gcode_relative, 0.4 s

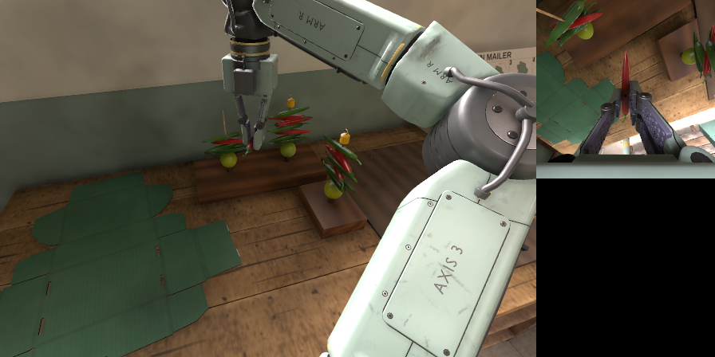R 681 108 1084, -5 0 -100, -7 -100 0, 12. Base. Camera 240 12 1357, 75 11 -65, 15 -99 0

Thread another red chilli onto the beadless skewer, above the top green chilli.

G91 G1 X43.4 Y43.9 Z23.3 A0.1 B0.1 C-28.7 S9.1
